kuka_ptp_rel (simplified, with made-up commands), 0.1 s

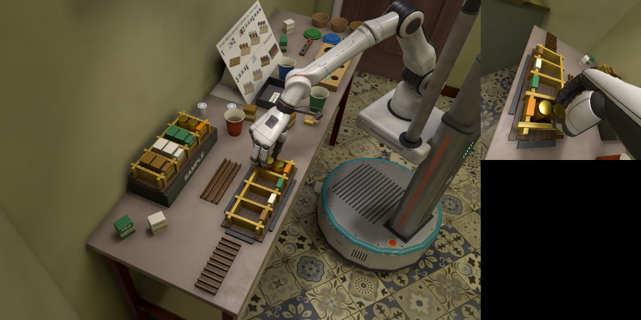R joints -75 29 88 11 34 -41, 193 701 78, 1 -1 -100, -4 100 -1, 29, tips 21 42 176, 34 93 178, 8 92 177, -14 60 80, -31 60 72. Torso joints 461. Base. Camera -486 1440 1188, 50 -44 -75, -65 -76 1

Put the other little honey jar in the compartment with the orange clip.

GRIP(32.6)
SET_thumb({thumb_x 0.2, thumb_y -1.2, thumb_z 0.1})
SET_index({index_x 0.0, index_y 1.2, index_z 0.1})
SET_middle({middle_x 0.0, middle_y 1.1, middle_z 0.1})
